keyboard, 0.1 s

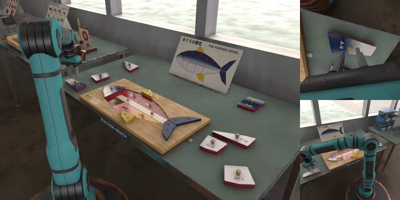R -457 595 1351, 0 100 0, -94 0 35, 32. Base. Camera 663, -1 49 87, 100 3 0

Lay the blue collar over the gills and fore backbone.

> f6 s1
